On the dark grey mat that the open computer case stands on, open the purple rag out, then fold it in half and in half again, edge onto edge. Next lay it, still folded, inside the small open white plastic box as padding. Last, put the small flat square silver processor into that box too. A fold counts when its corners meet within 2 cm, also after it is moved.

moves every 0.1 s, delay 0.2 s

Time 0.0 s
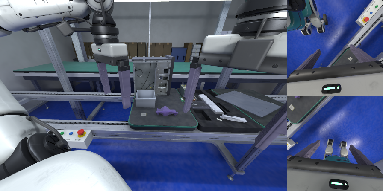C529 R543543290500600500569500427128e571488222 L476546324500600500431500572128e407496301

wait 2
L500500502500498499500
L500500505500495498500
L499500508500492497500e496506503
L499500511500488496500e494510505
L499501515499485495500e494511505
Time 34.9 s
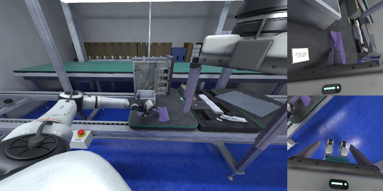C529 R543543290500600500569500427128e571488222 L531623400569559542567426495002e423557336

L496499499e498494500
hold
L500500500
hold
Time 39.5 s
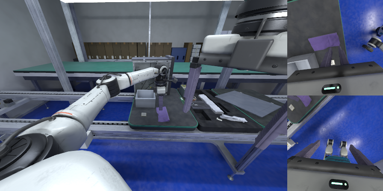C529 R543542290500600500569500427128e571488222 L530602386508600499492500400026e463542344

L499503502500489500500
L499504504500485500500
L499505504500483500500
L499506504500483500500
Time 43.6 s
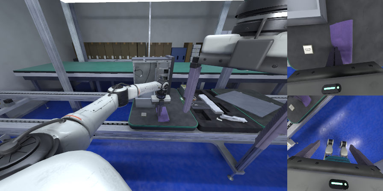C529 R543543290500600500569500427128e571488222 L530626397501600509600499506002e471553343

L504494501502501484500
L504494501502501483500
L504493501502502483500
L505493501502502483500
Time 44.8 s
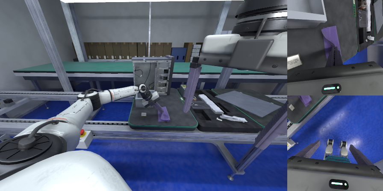C529 R543542290500600500569500427128e571488222 L538618398564576509577436495002e440560341

L484511501
L484511501
L488510500
L493506499
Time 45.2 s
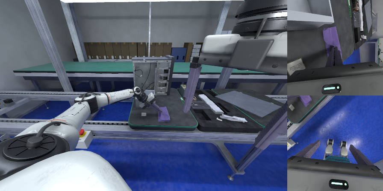C529 R543542290500600500569500427128e571488222 L534621399573568507569428493002e435563339

hold
L500500500
hold
hold
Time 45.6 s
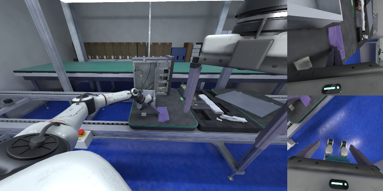C529 R543542290500600500569500427128e571488222 L531623399573568507569428493002e434563339

hold
L500500500500500500518
hold
hold
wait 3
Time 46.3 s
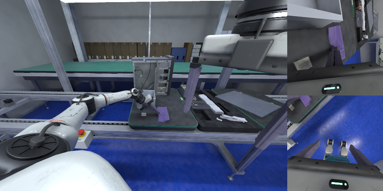C529 R543542290500600500569500427128e571488222 L531623399572569506569428493009e434563339

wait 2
L497498500
L492493499
L488487498
L486483496501502500500
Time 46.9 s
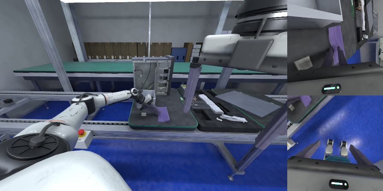C529 R543543290500600500569500427128e571488222 L529622399572569507569428493020e432562338

L489483495503506502500
L494489496505511505500
L499494497506515506500
L501496497506516506500e516495506
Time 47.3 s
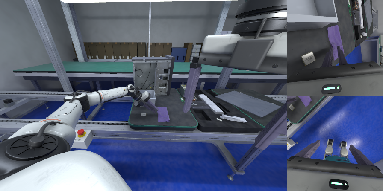C529 R543542290500600500569500427128e571488222 L525615398571570504570430486020e429559338

L501495496507515507503
L502494496508515507500
L502495495507516507500
L502496495507516507500
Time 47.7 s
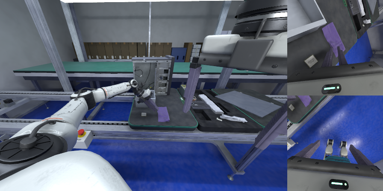C529 R543543290500600500569500427128e571488222 L525613396564577496570440462020e434557340

L502495496507515506500
L502495496507515506500
L503495495507516507500
L503495495507516507500
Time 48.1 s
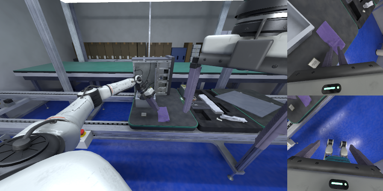C529 R543543290500600500569500427128e571488222 L526611394554584490564452440020e441556342

L502495496507515507500
L502495495507515507500
L503495495507515507500
L503495496507515506500
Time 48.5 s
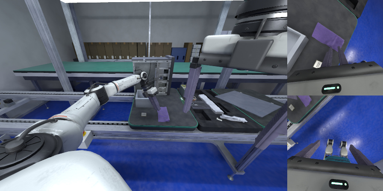C529 R543543290500600500569500427128e571488222 L527609392542590488551465421023e449553344

L503495495507516506503
L502495495507516507500
L502495495507515507500
L502495496507515507500
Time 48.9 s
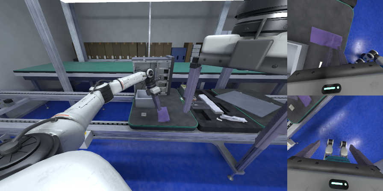C529 R543543290500600500569500427128e571488222 L528606390530595489533479408023e455550344

L503495495507515506500
L503495495506515506500
L502496496506514506500
L501496497506512505500
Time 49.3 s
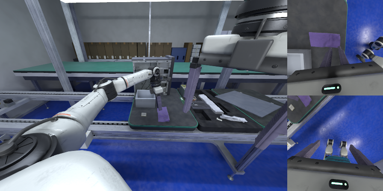C529 R543543290500600500569500427128e571488222 L530604388517598494509493401026e460547344

L501497497504510504500
L501498498503507503500
L501499499502504502500
L500499499
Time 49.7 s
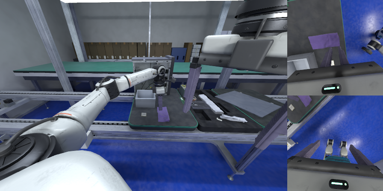C529 R543543290500600500569500427128e571488222 L530602386510600499494500400026e462545344

hold
hold
L503504504500499498515
L506509509499499495540
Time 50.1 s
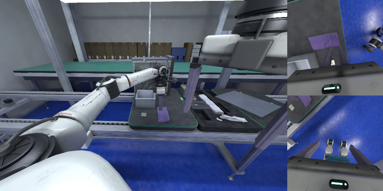C529 R543543290500600500569500427128e571488222 L530602386509600500492500400026e463545344

L510514514499498492540
L514518519499497489540
L517522522499497487540
L517525523500497487540
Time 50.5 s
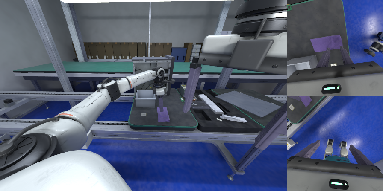C529 R543543290500600500569500427128e571488222 L534607391518598499495500400053e463547344

L513526518500498490540
L508526511500499493540
L504522506501499497540
L501517502501500499531
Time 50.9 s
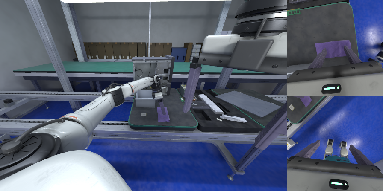C529 R543543290500600500569500427128e571488222 L540618399534594498498499400086e467553343

L500513500500500500500
L500510500
L501506500500501500500
L500502500500503500500
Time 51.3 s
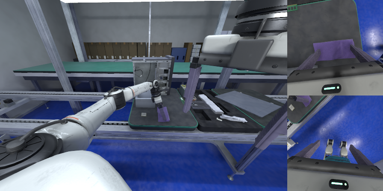C529 R543543290500600500569500427128e571488222 L540625400536593499499499400128e469557342

L500502500500505500500
L500502500500506500500
L499502499500506500500
L499502499500506501500
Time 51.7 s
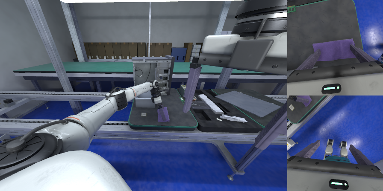C529 R543543290500600500569500427128e571488222 L541626400536593497493500400128e472557342

L499502500500505501500
L500502500500504500500
hold
L500501499
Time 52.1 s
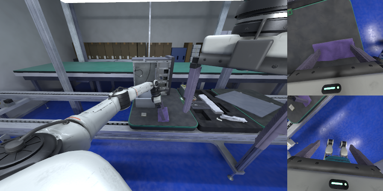C529 R543543290500600500569500427128e571488222 L540626400536593495486500401128e475557342

L499495500500501501500
L499487499500501501493
L498477497500500501500
L495471494501499503460
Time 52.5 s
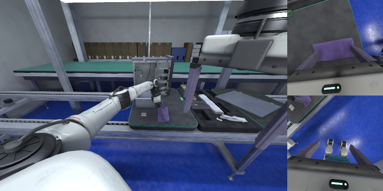C529 R543543290500600500569500427128e571488222 L540623400535593494485499401128e475555341

L490471485501498509460
L485475477501497514460
L484479476502497514460
L485483479501497512464
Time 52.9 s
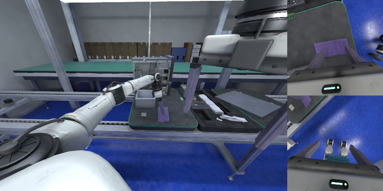C529 R543543290500600500569500427128e571488222 L537612395526596496487500401075e469551343

L489488484500497509500
L493492489500498507500
L497495495
L499499498
